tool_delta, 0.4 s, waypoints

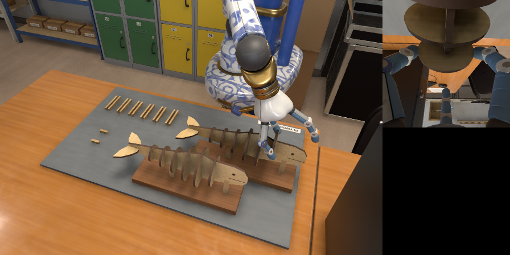R 235 528 531, 42 89 -15, 70 -22 68, 103, tips 0 -55 146, 44 29 147, -62 35 148. Base. Camera 686, 0 67 74, 100 1 0

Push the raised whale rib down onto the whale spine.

R503498508502502501484t500509500i493490499m500500500 B500500500
